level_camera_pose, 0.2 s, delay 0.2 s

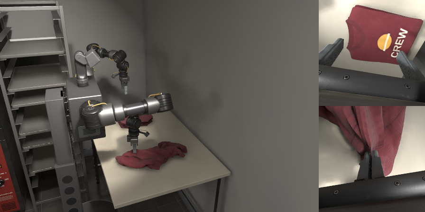R -154 984 1403, 0 100 0, 9 0 -100, 3. L -279 777 1944, 0 100 0, -35 0 94, 110. Base. Camera 1079, 0 43 90, 100 -1 0
R461746601500600500509500400003 L430694736500600500465500594110 B500500500

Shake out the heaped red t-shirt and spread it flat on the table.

R464743595500600500492500400000
